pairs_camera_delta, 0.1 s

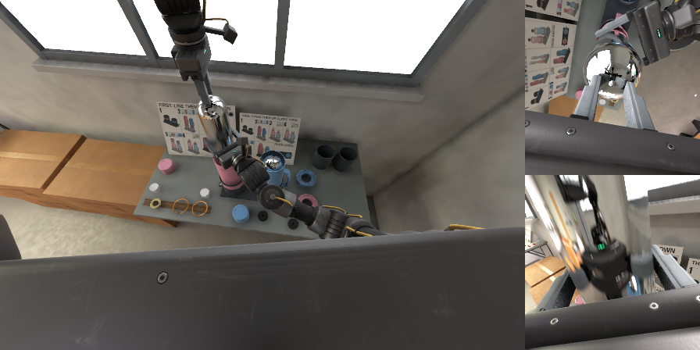R -152 -138 622, -61 -69 39, 79 -53 30, 88. L -151 -217 474, 0 49 87, -1 87 -49, 30. Base. Camera 874, 0 -49 -87

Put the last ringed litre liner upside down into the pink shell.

R: position x=+0 y=+0 z=-1 rotation rx=+0.1 ry=+0.0 rz=+0.0 grip=-10 | L: position x=+0 y=-1 z=+0 grip=-30 | base forward=+0 left=+0 turn_left=+0.0
